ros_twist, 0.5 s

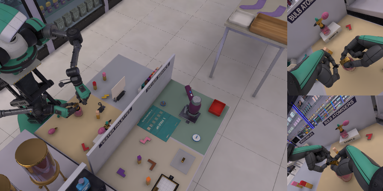R 609 -48 101, 15 94 -31, 99 -17 -2, 1, tips 15 36 124, 16 58 125, 7 44 68, -10 40 60, -21 40 55. L 615 -3 89, -18 -7 -98, -97 14 17, 0, tips 18 -35 106, 19 -56 108, 6 -45 63, -10 -43 56, -22 -42 51. Base. Camera 1459 -640 1397, -32 54 -78, 84 54 3

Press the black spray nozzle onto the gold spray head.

right_twist: {linear: {x: 0.001, y: 0.004, z: -0.001}, angular: {x: 0.00, y: 0.00, z: 0.00}}
right_gripper: {position: 0.000}
right_thumb: {thumb_x: 0.000, thumb_y: 0.000, thumb_z: 0.000}
right_index: {index_x: 0.000, index_y: 0.000, index_z: 0.000}
right_middle: {middle_x: 0.000, middle_y: 0.000, middle_z: -0.006}
right_ring: {ring_x: 0.000, ring_y: 0.001, ring_z: -0.003}
right_little: {little_x: -0.002, little_y: 0.003, little_z: -0.007}
left_twist: {linear: {x: -0.002, y: -0.013, z: 0.003}, angular: {x: -0.02, y: 0.00, z: -0.04}}
left_gripper: {position: 0.000}
left_thumb: {thumb_x: 0.000, thumb_y: 0.000, thumb_z: 0.000}
left_index: {index_x: 0.000, index_y: 0.000, index_z: 0.000}
left_middle: {middle_x: 0.000, middle_y: 0.000, middle_z: 0.000}
left_ring: {ring_x: 0.000, ring_y: 0.000, ring_z: 0.000}
left_little: {little_x: 0.000, little_y: 0.000, little_z: 0.000}
cmd_vel: {linear: {x: 0.000, y: 0.000}, angular: {z: 0.000}}
